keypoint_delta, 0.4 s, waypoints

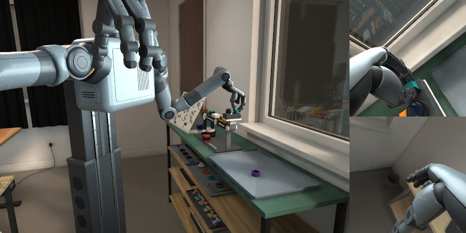R -75 -6 356, 0 100 0, 77 0 -64, 96, tips 17 -13 122, 29 106 123, 6 107 125, -18 107 121. L 342 258 1351, -6 100 1, -97 -5 -24, 10, tips 17 -33 123, 25 -60 125, 6 -59 124, -14 -43 56. Base. Camera 515, 0 21 98, 100 2 0

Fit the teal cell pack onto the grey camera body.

R500500500499500499500499501t500500500i500500500 L501504500508501503490500498t504469486i499517493m500516492r500500500 B500500500
